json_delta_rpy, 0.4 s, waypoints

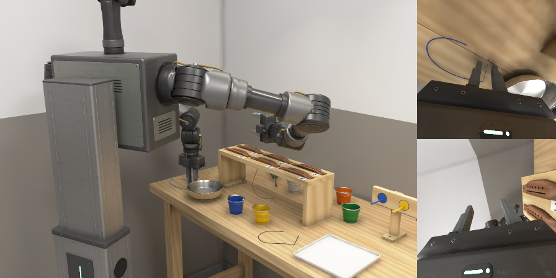R 627 -227 292, 61 80 0, 0 0 -100, 60. L 551 37 21, 0 0 -100, -13 -99 0, 22. Base. Camera -1047 -924 726, 85 46 -27, 48 -88 -2

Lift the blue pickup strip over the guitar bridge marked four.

{"right": {"position": {"x": 0.0, "y": -0.3, "z": -0.1}}, "left": {"position": {"x": 0.0, "y": -1.8, "z": -12.4}}, "base": {"forward": -0.2, "left": 0.0, "turn_left": 0.0}}
